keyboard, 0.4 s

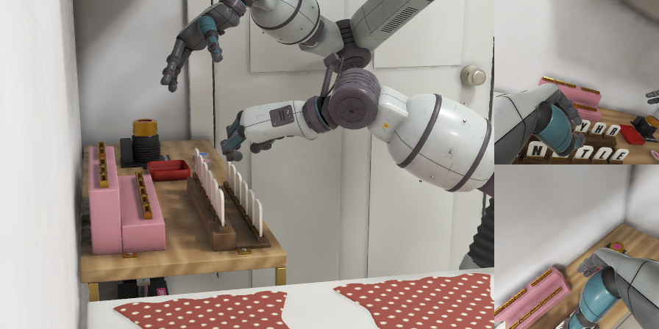R -119 221 1691, -10 65 -75, -77 43 47, 119, tips 21 -14 152, 30 130 154, 6 130 155. L -3 338 1448, -32 61 72, 93 6 36, 17, tips 22 -40 153, 30 -76 154, 6 -78 154. Base. Camera 482, 0 25 97, 100 1 0

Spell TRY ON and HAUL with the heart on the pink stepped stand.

L> a2 f5 w4 z4
